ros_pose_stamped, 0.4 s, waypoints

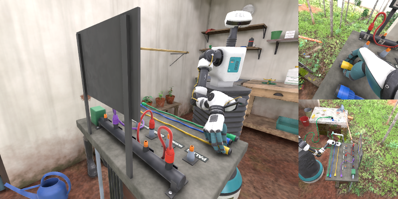R 584 -387 16, 38 19 -91, 57 -82 7, 24, tips 15 30 123, 23 68 125, 6 69 124, -10 40 65, -21 39 59. Base. Camera 1010 -754 358, -95 13 -29, 13 99 2
pose: {position: {x: 0.5836, y: -0.3874, z: 0.0162}, orientation: {x: -0.928, y: -0.302, z: -0.215, w: 0.033}}
gripper: {position: 0.0237}
thumb: {thumb_x: 0.0151, thumb_y: 0.0299, thumb_z: 0.1232}
index: {index_x: 0.0232, index_y: 0.0685, index_z: 0.1249}
middle: {middle_x: 0.0062, middle_y: 0.0687, middle_z: 0.1243}
ring: {ring_x: -0.0098, ring_y: 0.0401, ring_z: 0.0648}
little: {little_x: -0.0214, little_y: 0.0390, little_z: 0.0589}
base: {forward: 0.0000, left: 0.0000, turn_left: 0.000}

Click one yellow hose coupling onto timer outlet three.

pose: {position: {x: 0.5836, y: -0.3874, z: 0.0162}, orientation: {x: -0.930, y: -0.298, z: -0.213, w: 0.032}}
gripper: {position: 0.0045}
thumb: {thumb_x: 0.0169, thumb_y: 0.0500, thumb_z: 0.1157}
index: {index_x: 0.0225, index_y: 0.0562, index_z: 0.1216}
middle: {middle_x: 0.0062, middle_y: 0.0573, middle_z: 0.1215}
ring: {ring_x: -0.0097, ring_y: 0.0400, ring_z: 0.0602}
little: {little_x: -0.0203, little_y: 0.0400, little_z: 0.0545}
base: {forward: -0.0006, left: 0.0000, turn_left: 0.001}
